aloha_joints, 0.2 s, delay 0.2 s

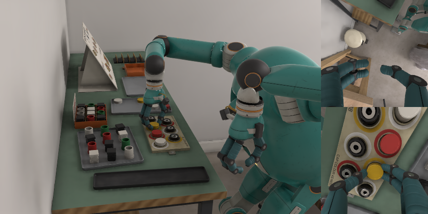R joints 103 61 -68 118 93 -90 52, 436 -123 32, 0 1 -100, 89 46 0, 28, tips 0 -23 145, 12 23 146, -12 22 145. L joints 94 127 -56 124 -61 93 -133, 322 427 169, 0 0 -100, -93 -36 0, 22, tips 0 20 129, 12 -19 131, -12 -19 131. Torso joints 398. Base. Camera 665 1118 651, -18 -90 -40, -98 19 2
[1.649, 2.220, -0.975, 2.159, -1.070, 1.624, -2.327, 0.18, 0.000, 0.020, 0.129, 0.012, -0.019, 0.131, -0.012, -0.019, 0.131, 1.794, 1.072, -1.185, 2.056, 1.618, -1.579, 0.909, 0.22, 0.000, -0.023, 0.145, 0.012, 0.023, 0.146, -0.012, 0.022, 0.145, 0.398, 0.000, 0.000, 0.000]

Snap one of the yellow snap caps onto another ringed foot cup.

[1.649, 2.220, -0.975, 2.159, -1.070, 1.624, -2.327, 0.18, 0.000, 0.020, 0.130, 0.012, -0.020, 0.131, -0.012, -0.019, 0.131, 1.795, 1.071, -1.185, 2.054, 1.620, -1.581, 0.908, 0.28, 0.000, -0.027, 0.145, 0.012, 0.026, 0.146, -0.012, 0.025, 0.146, 0.398, 0.000, 0.000, 0.000]
